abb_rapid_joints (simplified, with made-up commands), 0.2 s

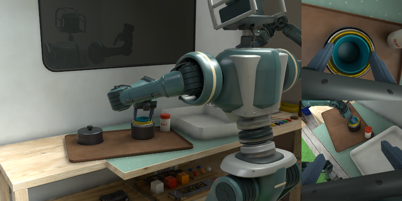R joints 92 104 -46 124 -40 75 -26, 302 -293 1272, 47 68 -57, 85 -53 7, 110. L joints 69 29 -75 89 -126 73 41, 586 95 929, 45 -14 -88, -31 -95 0, 71. Torso joints 417. Base. Camera -766 927 1338, 82 -53 -20, -55 -84 0
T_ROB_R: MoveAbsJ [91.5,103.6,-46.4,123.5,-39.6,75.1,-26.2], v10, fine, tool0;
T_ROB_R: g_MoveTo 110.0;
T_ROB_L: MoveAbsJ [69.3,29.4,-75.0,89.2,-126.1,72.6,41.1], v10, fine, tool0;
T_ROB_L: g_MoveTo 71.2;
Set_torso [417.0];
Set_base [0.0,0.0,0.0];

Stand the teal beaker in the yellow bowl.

T_ROB_L: MoveAbsJ [69.2,29.4,-75.1,89.0,-126.2,72.4,41.0], v10, fine, tool0;
T_ROB_L: g_MoveTo 63.0;
Set_base [-0.2,0.2,0.0];
